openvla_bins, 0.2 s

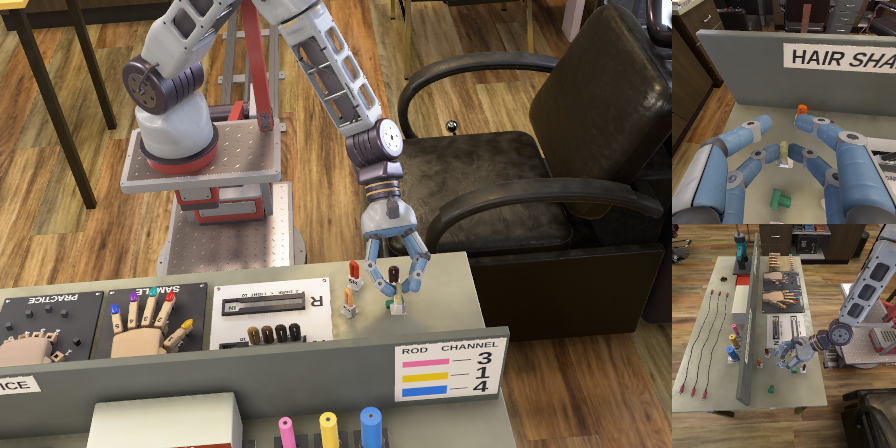R 108 106 1252, 17 98 -12, -98 16 -10, 25, tips 18 -20 147, 18 20 146, -18 9 144, -18 -10 144. Camera 1077, -5 -72 -69

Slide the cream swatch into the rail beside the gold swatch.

114 115 113 128 108 108 51 128 128 128 128 128 128 128 128 128 128 128 128
